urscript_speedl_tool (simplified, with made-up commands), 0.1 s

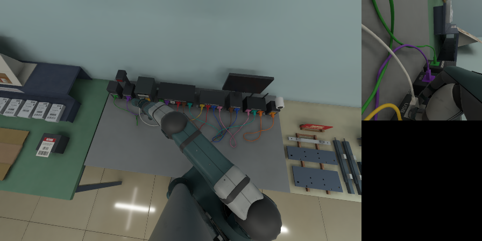R -280 858 491, 7 71 70, -99 -1 11, 3, tips 18 33 124, 17 57 125, 7 45 63. Base. Head 48 69. Camera 903, 0 93 36, 100 0 0

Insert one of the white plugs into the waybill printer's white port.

speedl(in_tool([0.013, -0.002, -0.013, 0.00, 0.00, 0.00]), a=5)
rq_move(255)
set_thumb([-0.002, -0.105, 0.050])
set_index([-0.022, 0.101, 0.056])
set_middle([0.000, 0.000, 0.000])
set_base([0.001, 0.000, -0.01])
set_head([0.00, 0.00])
